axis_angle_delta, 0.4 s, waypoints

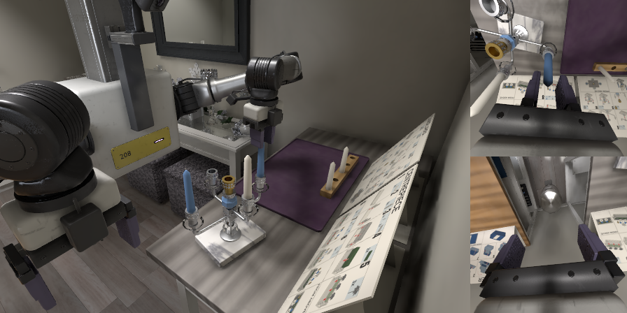R 500 -340 332, 0 0 -100, 0 100 0, 94. L 438 141 291, -1 -1 -100, 17 99 -1, 29. Base. Camera 779 -399 593, -55 68 -48, 79 62 -2

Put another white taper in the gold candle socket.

left position: 4.9 3.7 5.0; gripper: 3.5
